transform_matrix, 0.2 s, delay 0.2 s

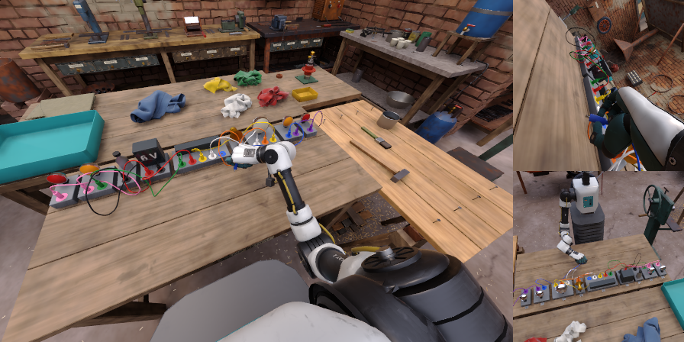R 547 -148 866, 47 20 -86, 37 84 39, 2, tips 18 35 106, 18 58 108, 7 45 62, -10 43 56, -22 42 51. Base. Camera 100 -35 1390, 57 -27 -77, -39 -92 3
matrix: -0.800 0.372 0.470 0.547 0.506 0.840 0.196 -0.148 -0.322 0.395 -0.861 0.866; gripper: 0.002; thumb: 0.018 0.035 0.106; index: 0.018 0.058 0.108; middle: 0.007 0.045 0.062; ring: -0.010 0.043 0.056; little: -0.022 0.042 0.051
base: 0.000 0.000 0.000

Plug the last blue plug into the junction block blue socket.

matrix: -0.705 -0.053 0.708 0.606 0.148 0.964 0.219 -0.146 -0.694 0.259 -0.672 0.872; gripper: 0.001; thumb: 0.019 0.047 0.100; index: 0.021 0.047 0.101; little: -0.021 0.042 0.051
